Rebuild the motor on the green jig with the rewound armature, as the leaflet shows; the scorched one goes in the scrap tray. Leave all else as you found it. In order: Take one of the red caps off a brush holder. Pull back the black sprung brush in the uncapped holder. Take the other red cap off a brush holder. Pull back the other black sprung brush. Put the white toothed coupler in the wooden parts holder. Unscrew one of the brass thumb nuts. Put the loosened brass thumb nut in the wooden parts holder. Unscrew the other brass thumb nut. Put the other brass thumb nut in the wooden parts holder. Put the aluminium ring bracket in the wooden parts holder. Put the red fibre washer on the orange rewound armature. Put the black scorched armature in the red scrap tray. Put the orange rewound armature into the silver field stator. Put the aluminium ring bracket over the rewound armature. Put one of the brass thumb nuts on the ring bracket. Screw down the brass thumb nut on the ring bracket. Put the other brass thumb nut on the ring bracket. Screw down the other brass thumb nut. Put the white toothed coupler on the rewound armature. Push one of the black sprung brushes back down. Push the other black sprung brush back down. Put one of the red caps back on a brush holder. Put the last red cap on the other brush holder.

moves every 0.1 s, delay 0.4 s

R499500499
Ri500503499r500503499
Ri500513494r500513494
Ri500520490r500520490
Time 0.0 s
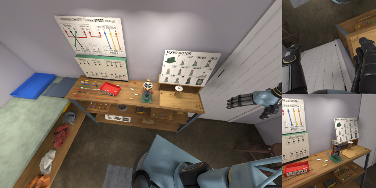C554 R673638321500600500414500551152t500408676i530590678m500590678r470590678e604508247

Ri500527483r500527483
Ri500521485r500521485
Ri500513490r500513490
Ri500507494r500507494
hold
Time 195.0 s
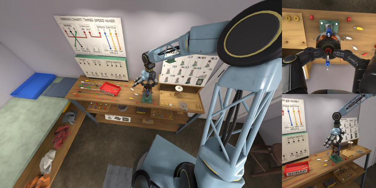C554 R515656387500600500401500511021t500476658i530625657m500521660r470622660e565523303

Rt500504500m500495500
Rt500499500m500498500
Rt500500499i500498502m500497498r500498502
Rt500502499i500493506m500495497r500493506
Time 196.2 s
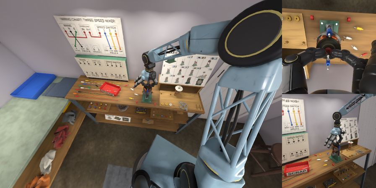C554 R515656386500600500401500510011t500480657i530615665m500515659r470615665e566523302

R500479499i500498501r500496502
R502478499
R515482500500498500500i500499500
R532489500500496500500r500498500
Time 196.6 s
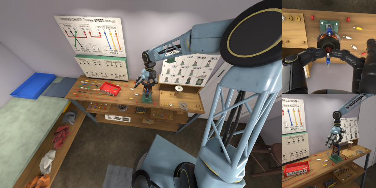C554 R515654386500600500401500510011t500481657i530607670m500515659r470606670e566522301

R547495501499494500500i500498501
R553499501500493500500i500497501
R554501502500493500500
R555501501500493500500
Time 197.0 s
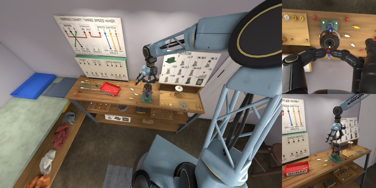C554 R516645387500600500400500510011t500481657i530604672m500515660r470601673e567519296

R556502501500492500500
R555504501500491500500
R554508502500493499500
R552513503500495499500
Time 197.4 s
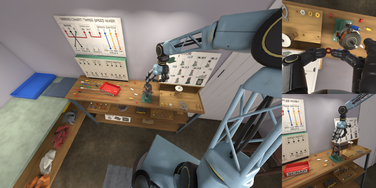C554 R539643388500600500400500500011t500481657i530600674m500515660r470599673e576517292

R550520505500496500500
R548525505500497500500
R540524504500498499500
R530520503501498499500
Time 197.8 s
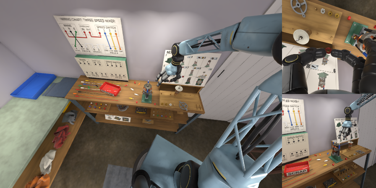C554 R563645389500600500401500488010t500481657i530600674m500515660r470599673e586518290

R520515503
R514510502501499500500
R508506500500499500500
hold
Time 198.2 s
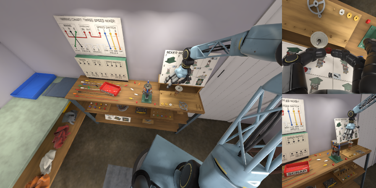C554 R583654392500600499402499483010t500481657i530600674m500515660r470599673e596523293

hold
hold
R500500499
hold
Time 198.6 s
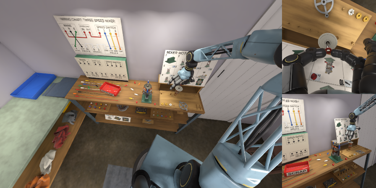C554 R590659393499600500402499481010t500481657i530600674m500515660r470599673e600526295

hold
hold
hold
R500502499
R500504499
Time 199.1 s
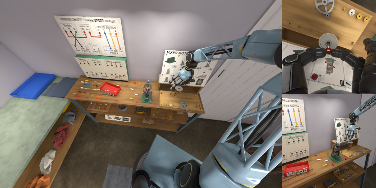C554 R590659393500600500402500481010t500481657i530600674m500515660r470599673e600526295

R500505499
R499505499
R499505499
R499505499
R500503499
R500502499
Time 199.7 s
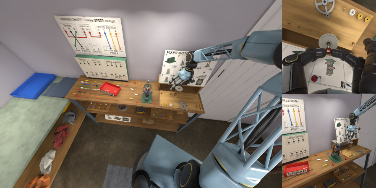C554 R590660393500600500402500481010t500481657i530600674m500515660r470599673e601526296

R500502499
R499502499
R499502499
R499503498
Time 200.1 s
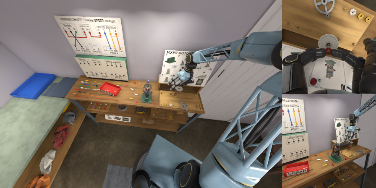C554 R590662393500600500402500481010t500481657i530600674m500515660r470599673e601527296

R500505498
R500506499
R499506499
R499506499
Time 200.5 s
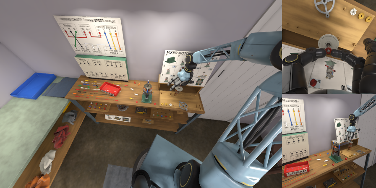C554 R590662393500600500402500481010t500481657i530600674m500515660r470599673e601527297

R499506499
R500506499
R500506499
R500506499
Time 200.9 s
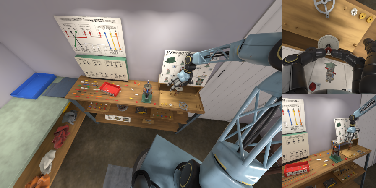C554 R590665393500600500402499481010t500481657i530600674m500515660r470599673e601528298

R499506499
R499506499
R500506498
R500505498
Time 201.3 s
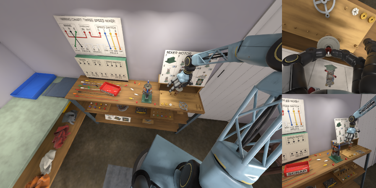C554 R590667393500600500402500481010t500481657i530600674m500515660r470599673e602529299

R500503499
R499502499
R500502499
R500500499
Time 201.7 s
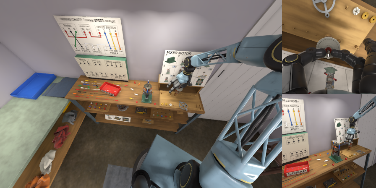C554 R590670393500600500402500481010t500481657i530600674m500515660r470599673e602530300

hold
hold
hold
hold
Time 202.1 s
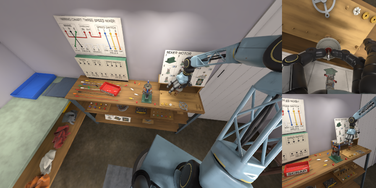C554 R590670393500600500402500481010t500481657i530600674m500515660r470599673e602530300

hold
Rm500497499
Rt500501500m500499500
Rt500499500m500501500
hold
Rt500498500m500501500
Rt500498500m500502500
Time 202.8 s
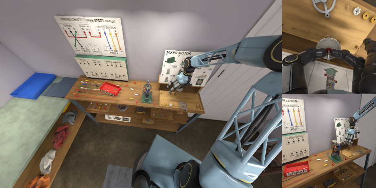C554 R590670393500600500402500481010t500481657i530600674m500515660r470599673e602530300

Rt500497500i500502499m500504500r500502499
Rt500497500i500511494m500505500r500511494
Rt500498500i500518489r500517490
Ri500518488r500517489
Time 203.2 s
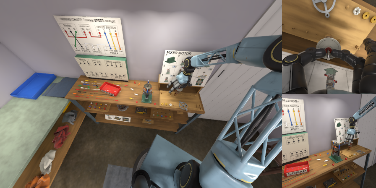C554 R590670393500600500402500481012t500480658i530600674m500515660r470599673e602530300

Ri500513491r500513490
Ri500508494r500509493
Ri500504496
R499494499i500502498r500503498
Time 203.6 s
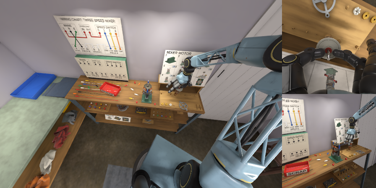C554 R590670393500600500402500481019t500477658i530606670m500519660r470606670e602530300

R499485499i500502498
R498471498
R495461498
R480462496500503500500
